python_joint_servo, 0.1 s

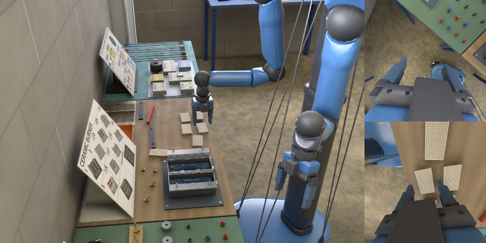R joints 19 -18 111 0 -93 -95, 307 -291 868, 0 1 -100, 97 -24 0, 62. L joints 37 -7 134 0 -110 -27, 349 416 1051, 23 18 -96, 18 -97 -14, 94. Torso joints 804. Base. Camera 932 1017 1841, -31 -77 -56, -92 39 -2
right.servo_j([0.327, -0.322, 1.942, 0.007, -1.622, -1.654])
right.gripper.move(0.062)
left.servo_j([0.639, -0.122, 2.333, -0.003, -1.913, -0.477])
left.gripper.move(0.094)
torso.move(0.804)
base.move(0.000, 0.000, 0.000)

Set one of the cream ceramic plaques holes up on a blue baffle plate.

right.servo_j([0.326, -0.326, 1.941, 0.003, -1.615, -1.653])
